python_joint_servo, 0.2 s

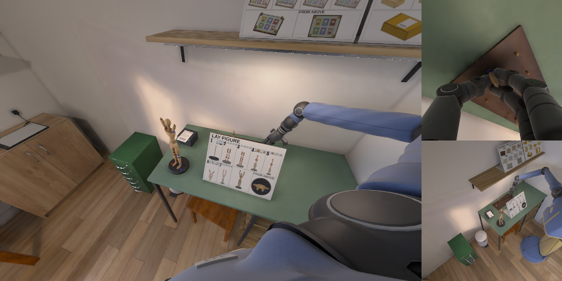R joints 44 84 -62 97 -57 6 3, 631 -662 36, 22 26 -94, -16 96 23, 0, tips 0 -10 175, 15 12 178, -15 5 176. Torso joints 860. Base. Head -22 44. Camera 131 -42 780, 67 -27 -69, -38 -93 -1
arm.servo_j([0.768, 1.465, -1.085, 1.685, -1.002, 0.106, 0.050])
arm.gripper.move(0.000)
arm.move_thumb(0.000, -0.010, 0.175)
arm.move_index(0.015, 0.012, 0.178)
arm.move_middle(-0.015, 0.005, 0.176)
torso.move(0.860)
base.move(0.000, 0.000, 0.000)
head.move(-0.387, 0.760)

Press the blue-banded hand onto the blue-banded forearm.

arm.move_thumb(0.000, -0.005, 0.173)
arm.move_index(0.015, 0.004, 0.175)
arm.move_middle(-0.015, 0.005, 0.175)
